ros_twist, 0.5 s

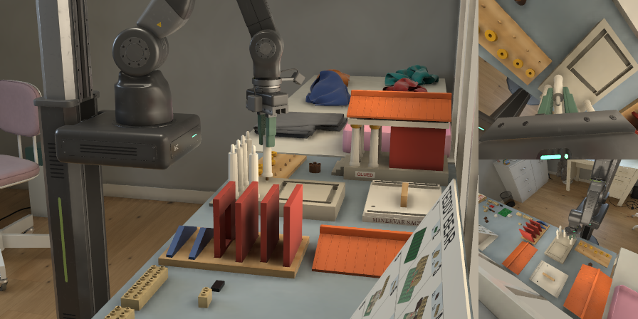R 385 -19 133, 0 0 -100, 75 -66 0, 18. Base. Camera 757 -1552 521, -27 93 -27, 96 27 -1

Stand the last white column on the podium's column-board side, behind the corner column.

twist: {linear: {x: 0.000, y: 0.000, z: -0.023}, angular: {x: 0.00, y: 0.00, z: 0.00}}
gripper: {position: 0.000}
cmd_vel: {linear: {x: 0.000, y: 0.000}, angular: {z: 0.000}}
